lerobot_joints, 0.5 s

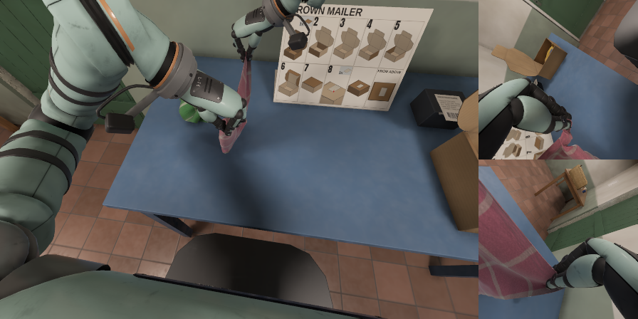R joints 136 25 -136 78 14 32 83, 556 65 273, 25 5 -97, 7 100 7, 0, tips 11 35 106, 17 43 106, 2 42 107. L joints 60 42 -21 139 122 -114 39, 329 67 291, 20 -3 -98, -4 100 -4, 0, tips 12 -34 105, 18 -40 105, 3 -41 107. Torso joints 254. Base. Head 9 54. Camera 123 12 562, 48 9 -87, 15 -99 -2
{"right_j1.pos": 135.7, "right_j2.pos": 25.4, "right_j3.pos": -136.1, "right_j4.pos": 77.8, "right_j5.pos": 14.3, "right_j6.pos": 32.3, "right_j7.pos": 82.5, "right_grip.pos": 0, "right_thumb_x.pos": 10.8, "right_thumb_y.pos": 34.8, "right_thumb_z.pos": 105.7, "right_index_x.pos": 17.3, "right_index_y.pos": 43.3, "right_index_z.pos": 105.8, "right_middle_x.pos": 2.2, "right_middle_y.pos": 42.1, "right_middle_z.pos": 107.3, "left_j1.pos": 60.1, "left_j2.pos": 41.7, "left_j3.pos": -20.5, "left_j4.pos": 138.7, "left_j5.pos": 121.9, "left_j6.pos": -114.5, "left_j7.pos": 39.3, "left_grip.pos": 0, "left_thumb_x.pos": 11.5, "left_thumb_y.pos": -34.1, "left_thumb_z.pos": 105.4, "left_index_x.pos": 18.3, "left_index_y.pos": -39.7, "left_index_z.pos": 104.7, "left_middle_x.pos": 3.3, "left_middle_y.pos": -40.9, "left_middle_z.pos": 106.9, "t1.pos": 253.6, "forward.pos": 0.0, "left.pos": 0.0, "turn_left.pos": 0.0, "pan.pos": 8.6, "tilt.pos": 54.3}

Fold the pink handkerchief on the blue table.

{"right_j1.pos": 135.7, "right_j2.pos": 23.9, "right_j3.pos": -134.7, "right_j4.pos": 73.9, "right_j5.pos": 4.4, "right_j6.pos": 35.7, "right_j7.pos": 85.2, "right_grip.pos": 0, "right_thumb_x.pos": 13.9, "right_thumb_y.pos": 51.8, "right_thumb_z.pos": 100.3, "right_index_x.pos": 16.5, "right_index_y.pos": 32.9, "right_index_z.pos": 102.1, "right_middle_x.pos": 3.6, "right_middle_y.pos": 35.1, "right_middle_z.pos": 103.8, "left_j1.pos": 59.2, "left_j2.pos": 41.6, "left_j3.pos": -21.5, "left_j4.pos": 139.5, "left_j5.pos": 122.2, "left_j6.pos": -115.1, "left_j7.pos": 38.0, "left_grip.pos": 0, "left_thumb_x.pos": 13.9, "left_thumb_y.pos": -48.8, "left_thumb_z.pos": 100.4, "left_index_x.pos": 16.8, "left_index_y.pos": -32.4, "left_index_z.pos": 102.3, "left_middle_x.pos": 3.9, "left_middle_y.pos": -34.6, "left_middle_z.pos": 103.7, "t1.pos": 253.6, "forward.pos": 0.0, "left.pos": 0.0, "turn_left.pos": 0.0, "pan.pos": 8.5, "tilt.pos": 54.3}
